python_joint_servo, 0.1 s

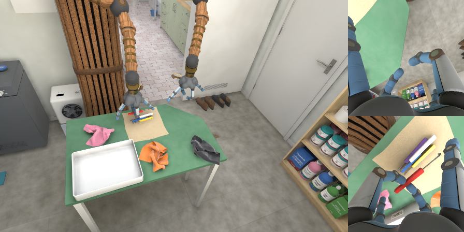R joints -89 70 129 83 -69 -51 -14, 439 171 924, 0 0 -100, 100 10 0, 9, tips 0 -14 162, 129 0 171, 0 15 162, -116 0 177. L joints 88 79 -137 104 62 -49 42, 405 550 969, 0 0 -100, -98 -17 0, 26, tips 0 23 163, 146 0 158, 0 -23 163, -146 0 158. Torso joints 675. Base. Camera 1378 15 1860, -64 30 -70, 34 94 9
right.servo_j([-1.557, 1.224, 2.243, 1.451, -1.212, -0.895, -0.245])
right.gripper.move(0.009)
right.move_thumb(0.000, -0.014, 0.162)
right.move_index(0.129, 0.000, 0.171)
right.move_middle(0.000, 0.015, 0.162)
right.move_ring(-0.116, 0.000, 0.177)
left.servo_j([1.529, 1.380, -2.389, 1.816, 1.076, -0.861, 0.733])
left.gripper.move(0.026)
left.move_thumb(0.000, 0.023, 0.163)
left.move_index(0.146, 0.000, 0.158)
left.move_middle(0.000, -0.023, 0.163)
left.move_ring(-0.146, 0.000, 0.158)
torso.move(0.675)
base.move(0.000, 0.000, 0.000)

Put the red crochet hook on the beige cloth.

right.servo_j([-1.557, 1.215, 2.246, 1.381, -1.250, -0.869, -0.189])
right.gripper.move(0.000)
right.move_thumb(0.000, -0.010, 0.159)
right.move_index(0.128, 0.000, 0.172)
right.move_middle(0.000, 0.009, 0.158)
left.servo_j([1.528, 1.379, -2.390, 1.815, 1.076, -0.861, 0.733])
left.move_index(0.145, 0.000, 0.158)
left.move_middle(0.000, -0.023, 0.162)
